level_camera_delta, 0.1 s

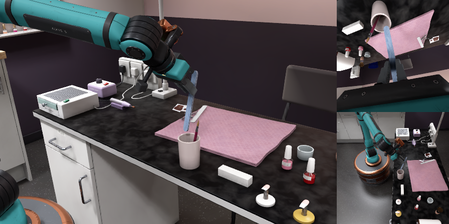R 44 298 894, 51 74 45, -66 0 75, 16. Camera 529, -2 38 93, 100 5 0

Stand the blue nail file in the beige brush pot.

R495503488499500501484
